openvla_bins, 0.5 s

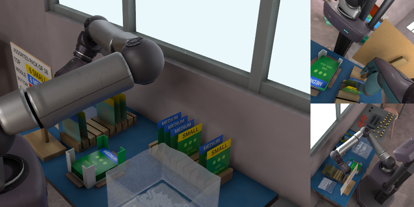R -250 0 1133, 2 89 46, -81 28 -51, 14, tips 15 26 124, 15 68 125, 6 43 74, -10 40 66, -21 39 60. Base. Camera 707, 1 -88 -48

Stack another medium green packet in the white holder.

122 136 135 131 107 119 38 128 128 128 128 128 128 128 128 128 128 128 128 128 128 128 128 128 128
